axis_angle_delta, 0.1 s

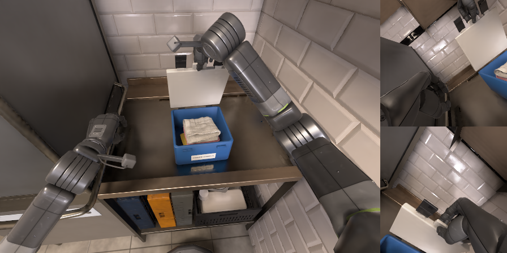R 613 -88 1220, 41 2 -91, 91 4 41, 5, tips 15 32 124, 21 51 125, 4 52 125, -13 52 122, -28 49 110. L 463 179 1077, 61 -5 -79, -79 6 -61, 18, tips 15 -30 124, 21 -64 125, 4 -63 125, -13 -64 122, -27 -66 109. Base. Head -6 46. Camera 73 -6 1475, 69 -7 -72, -10 -100 0

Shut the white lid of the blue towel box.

right position: -2.3 -0.2 -0.8; rotation: 0.03 -1.00 0.00 3.4; gripper: 0.0; thumb: 0.1 1.3 -0.4; index: -0.1 -0.9 -0.4; middle: 0.0 -0.1 -0.1; ring: 0.0 -0.1 0.0; little: 0.0 0.1 0.0
left position: 0.0 0.0 0.0; gripper: 1.8; thumb: 0.0 0.1 0.0; index: 0.0 0.0 0.1; middle: 0.0 0.0 0.0; ring: 0.0 0.0 0.0; little: 0.0 0.0 0.0
base: 0.0 0.0 0.0
head: 0.1 0.0
